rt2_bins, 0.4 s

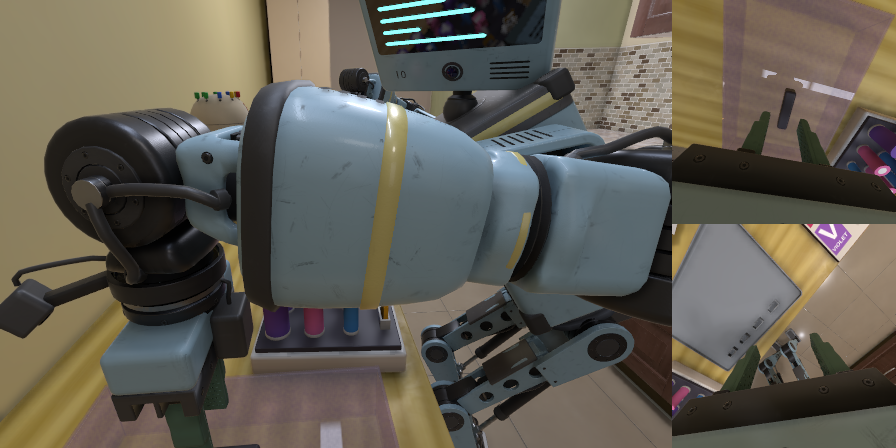R 402 -327 219, 0 0 -100, -47 -88 0, 70. L 432 611 161, 0 0 -100, 22 -98 0, 39. Base. Camera 293 790 414, 14 -92 -38, -99 -15 -2

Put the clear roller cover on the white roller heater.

0 128 128 128 128 128 128 92 129 129 117 128 128 128 165 128 128 128
